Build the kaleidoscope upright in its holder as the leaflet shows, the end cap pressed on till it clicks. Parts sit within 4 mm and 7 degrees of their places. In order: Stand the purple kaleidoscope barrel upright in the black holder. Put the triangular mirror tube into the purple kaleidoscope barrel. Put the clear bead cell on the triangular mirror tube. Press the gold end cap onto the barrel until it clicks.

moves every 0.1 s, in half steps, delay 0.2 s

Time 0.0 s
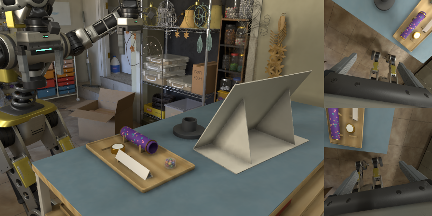C519 R414551444500600500455500411110e354509407 L469541522500600500455500411110e459504591

hold
B500500503
B502500511
B504500523
B506500535
R502500502 L500500502 B507500545
L500500502 B508501554
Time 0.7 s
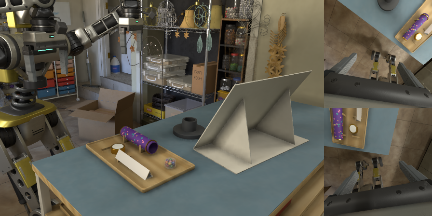C519 R419551446500600500459500409110e359509406 L470541526500600500460500409110e458504594

L500500502 B509501562
B511501569
B511500574
R502500500 B512501576
B512501577
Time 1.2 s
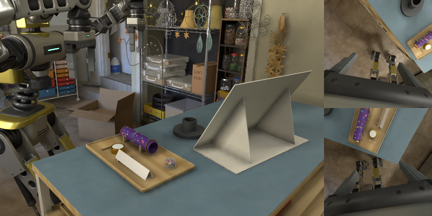C519 R441551460500600500481500402110e389509407 L473541550500600500481500402110e446504612

R500500502 L500500502 B512501577
B511501575
B511501571
B510500566
B509500558
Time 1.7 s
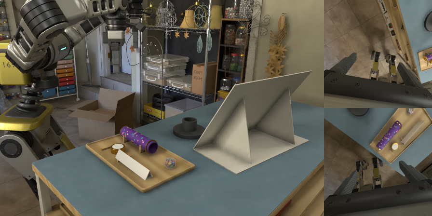C519 R464551485500600500510500400110e430509419 L468541580500600500510500401110e425504631

B507500549
L500500498 B506500540
R500500498 B505500529
B503500518
R499500496 L502500498
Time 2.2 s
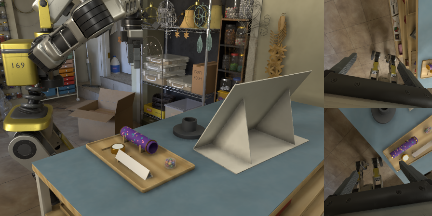C519 R474551504500600500529500404110e455509434 L461541598500600500529500404110e407504641

hold
hold
hold
hold
hold
R501506494500504502460
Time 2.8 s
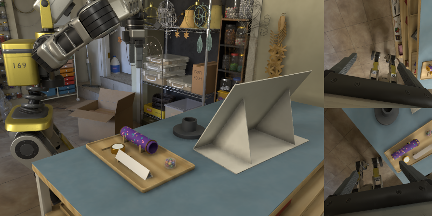C519 R475551505500600500531500405110e459509436 L460541599500600500531500405110e404504642

R500512488501508504460
R501522480503516508461
R502530471503522510500
R503538463504528514500
R502544459504532516500
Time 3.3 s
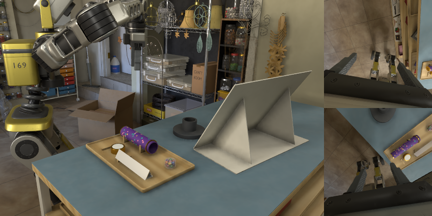C519 R475554502496600502522503403064e458511434 L460541599500600500531500405110e404504642

R504546457504534516500
R504546457504534516500
R504546457504534516500
R504546457504534516500
R504548459504534516500
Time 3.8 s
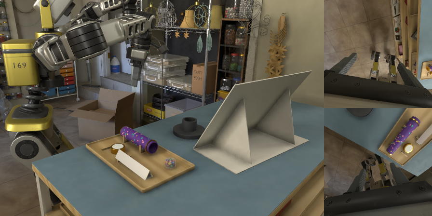C519 R476566491483598509491508401064e453522424 L460541599500600500531500405110e404504642

R504548459504534516500
R502548459504532516500
R502548459504532516500
R504548459504534514500
R505548461504534514500
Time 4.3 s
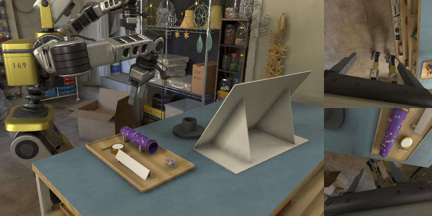C519 R477579479473594520459508409064e444532416 L460541599500600500531500405110e404504642

R503550463504534516500
R503550465504532516500
R504546469502530514500
R503540477502526512500
R502528486503518508500
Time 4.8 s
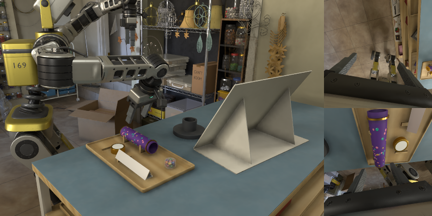C519 R478593469468589533432503427064e437538411 L460541599500600500531500405110e404504642

R501518492503510504500
R499510496500506502500
hold
hold
hold
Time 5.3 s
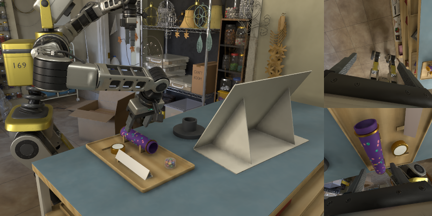C519 R479599466468586539423500436064e434540410 L460541599500600500531500405110e404504642

R500508500
R500520500
R500536500500498500500
R500548500
R502550500
R502542500
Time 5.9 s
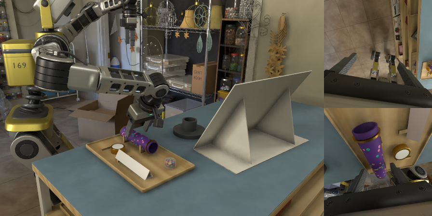C519 R479604466467587538424500435064e435540410 L460541599500600500531500405110e404504642

R500528502500500498500
R500516500
R500506500
R500502500
hold
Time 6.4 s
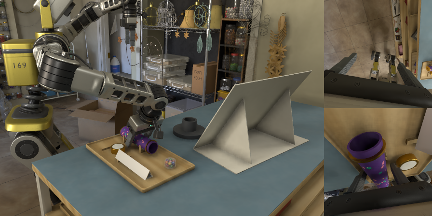C519 R479613466468587538424500435064e438540412 L460541599500600500531500405110e404504642

hold
R500500500500500500460
R500500500500500500460
R500500500500500500460
R500500500500500500490
R500496500500500500490
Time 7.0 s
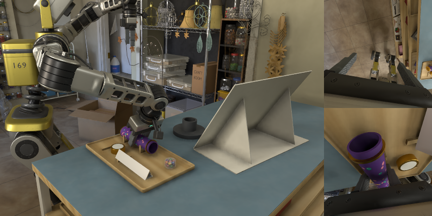C519 R479613466468587538424500435039e438540412 L460541599500600500531500405110e404504642

R500492500500500500490
R502482500
R504472501498500498500
R510460503493498493500
R519452505490496487500
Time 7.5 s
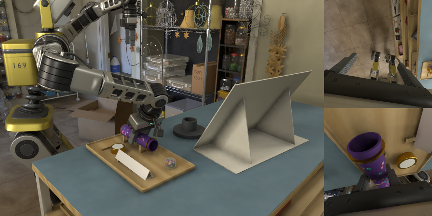C519 R479610466468587538424500435040e437540411 L460541599500600500531500405110e404504642

R529450508486496484500
R540454513483496478500
R549458515480494474500
R551462517478494473500
R551466517476494473500e535476521
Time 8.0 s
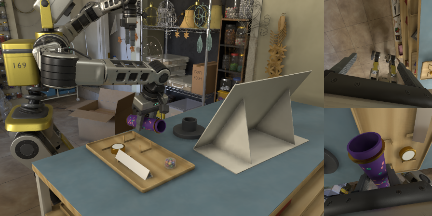C519 R487598468481595526426504432040e438538412 L460541599500600500531500405110e404504642

R551470519476494473500e536470523
R551472519478494473500
R549472521478494473500
R547474522478494471500
R546476524476494471500
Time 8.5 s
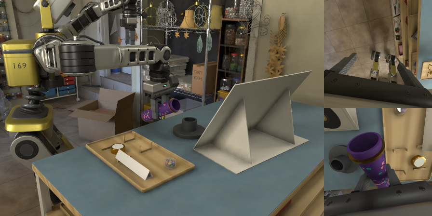C519 R501589473505600504432506427040e448532418 L460542599500600500531500405110e404504642

R544476524476494473500
R544478524478494473500
R544480524478494473500
R542482526478492473500
R540484527478492471500
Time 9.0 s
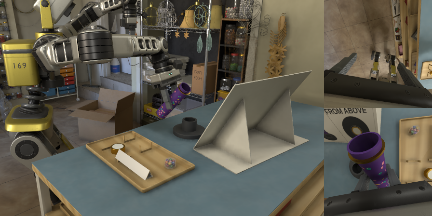C519 R513583480531594483438507422040e457526427 L460541599500600500531500405110e404504642

R538486527478494471500e531478546
R538488527476494473500
R538490529476494473500
R534496530478494473500
R534498528478494473500
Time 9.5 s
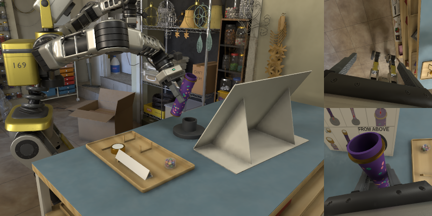C519 R524579487555577467445504417040e466521439 L460541599500600500531500405110e404504642

R530502526480494474500
R523506523483494476500
R515508518485496482500
R508508513490496489500
R505504505495498495500
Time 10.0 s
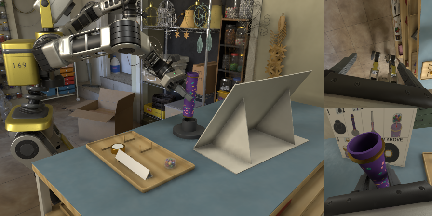C519 R532580494573554458450501413040e473521452 L460541599500600500531500405110e404504642

R502502502
R500500500500500498500
hold
hold
R500504500
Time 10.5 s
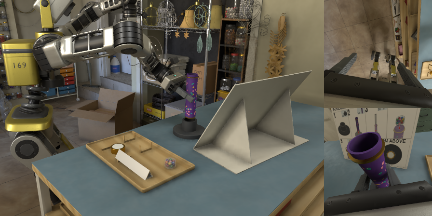C519 R533581496576549458451500413040e475522456 L460541599500600500531500405110e404504642

R500510500
R500518500
R498526500498500500500
R498534500
R500538500
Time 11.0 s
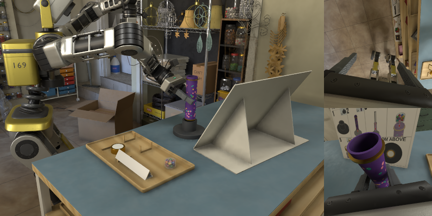C519 R533583496576550457451500413040e475523456 L460541599500600500531500405110e404504642

R500538500
R500532500
R500522500
R500512500
hold
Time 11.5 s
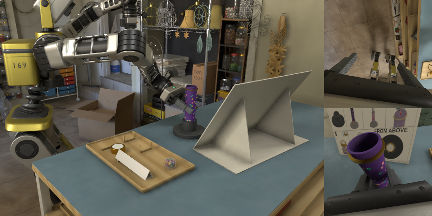C519 R532593496576549457451500413040e477528459 L460541599500600500531500405110e404504642

hold
R500504500500500502512
hold
hold
hold
R498496500
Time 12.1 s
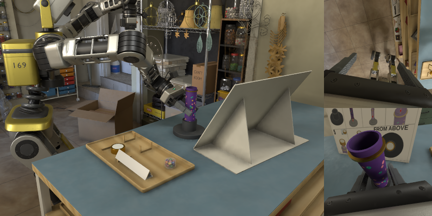C519 R532594496575550457451499413052e477529459 L460541599500600500531500405110e404504642

R494494503
R487492508
R477488511
R467482511502502502500
R454478506505502507500
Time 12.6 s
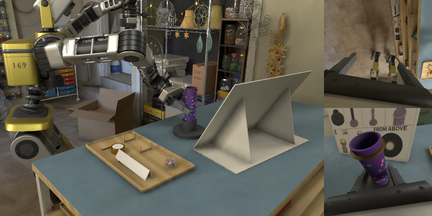C519 R530593497575550457451499413052e477528459 L460541599500600500531500405110e404504642

R442480492510504513500
R434486477515506518500
R430496459517508522500
R429504443520510526500
R430508435522510527500
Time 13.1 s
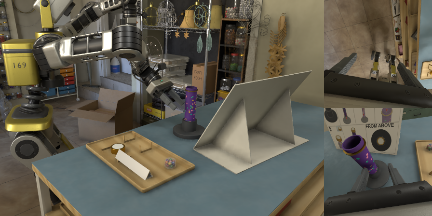C519 R516588495568561460448502415052e474525453 L460541599500600500531500405110e404504642

R432512431524510529500
R433514429522510529500
R433516429522510529500
R435518428522510529500
R437518428522510527500
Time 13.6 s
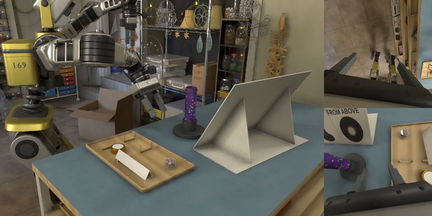C519 R497591476546584470440504420052e458528427 L460541599500600500531500405110e404504642

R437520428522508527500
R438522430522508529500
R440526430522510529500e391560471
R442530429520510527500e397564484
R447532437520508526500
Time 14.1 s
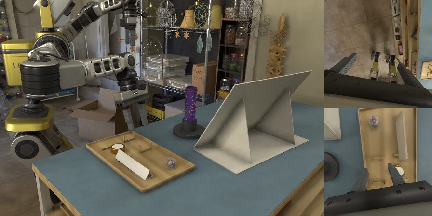C519 R480596457520597487432504426052e428542408 L460541599500600500531500405110e404504642

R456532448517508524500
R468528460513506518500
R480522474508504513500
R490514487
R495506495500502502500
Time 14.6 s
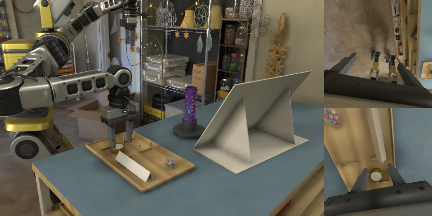C519 R468604443499600503427501432052e407554406 L460541599500600500531500405110e404504642

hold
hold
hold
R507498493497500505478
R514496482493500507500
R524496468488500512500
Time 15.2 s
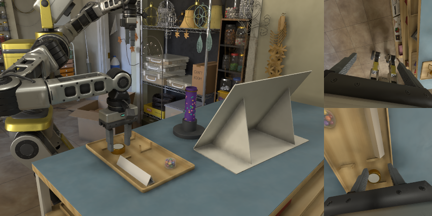C519 R467605442497600503426500432052e405554406 L460541599500600500531500405110e404504642

R532494455482502517500
R541494444476502519500
R544496441475500522500
R539504448476500519500
R531512459482502515500
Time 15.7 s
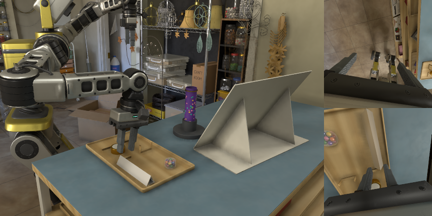C519 R474604432484598490427482434030e418547406 L460541599500600500531500405110e404504642

R518522471487500510500
R510530484493500505500
R505530493
R502524498498500500500
R500518500
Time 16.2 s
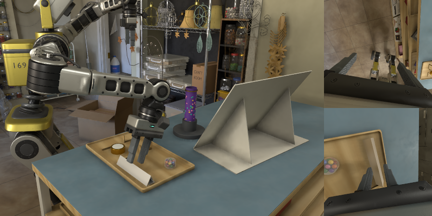C519 R481608422472593476430463439030e432541409 L460541599500600500531500405110e404504642

R500510500
R500504500
hold
hold
R500500500500500500482
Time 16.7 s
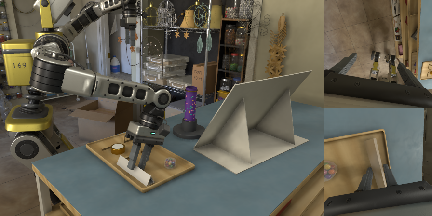C519 R482612422472593475430462439030e433541410 L460541599500600500531500405110e404504642

hold
hold
hold
hold
R500502500497500505500
R500500500493500509500
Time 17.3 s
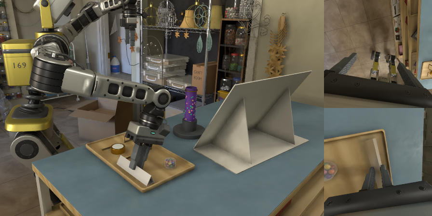C519 R482612422472593475430462439017e433541410 L460541599500600500531500405110e404504642

R498500500486500516500
R496498499481502521500
R495498497477502525500
R493500495478500527500
R491502493478500527500
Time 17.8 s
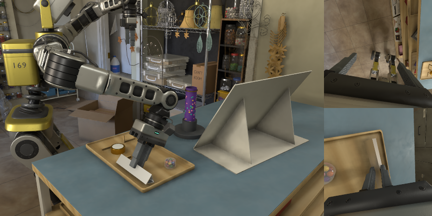C519 R481611422460585465436447445016e441539413 L460541599500600500531500405110e404504642

R489502493481502523500
R486502490486502516500
R482502484493500509500
R484502484502500498500
R486502488509500489500
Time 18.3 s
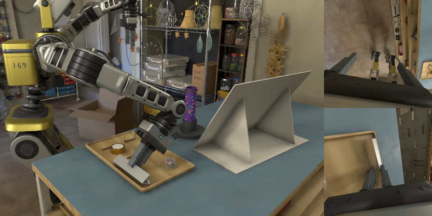C519 R479611420444568453448427456016e452538420 L460542599500600500531500405110e404504642

R491500493516500482500
R495500497519500479500
R498500498516500482500
R500500500510500488500
R500500500505500495500
